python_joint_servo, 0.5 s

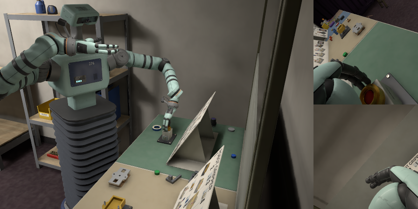R joints 69 64 -27 104 -89 47 -96, 491 -91 1446, -10 99 5, 97 11 -22, 81, tips 13 -10 103, 18 89 104, 3 90 105. L joints 28 77 -49 104 110 -47 -30, 400 310 924, -1 2 -100, -49 87 2, 50, tips 13 -8 105, 21 -70 105, 5 -71 106. Torso joints 350. Base. Camera 1325 -565 1589, -70 60 -38, 65 76 0
right.servo_j([1.208, 1.110, -0.472, 1.810, -1.549, 0.813, -1.674])
right.gripper.move(0.081)
right.move_thumb(0.013, -0.010, 0.103)
right.move_index(0.018, 0.089, 0.104)
right.move_middle(0.003, 0.090, 0.105)
left.servo_j([0.492, 1.343, -0.851, 1.822, 1.927, -0.820, -0.521])
left.gripper.move(0.050)
left.move_thumb(0.013, -0.008, 0.105)
left.move_index(0.021, -0.070, 0.105)
left.move_middle(0.005, -0.071, 0.106)
torso.move(0.350)
base.move(0.000, 0.000, 0.000)

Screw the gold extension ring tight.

right.servo_j([1.209, 1.110, -0.472, 1.808, -1.549, 0.814, -1.675])
left.servo_j([0.262, 1.252, -0.652, 2.115, 0.892, -1.072, 1.151])
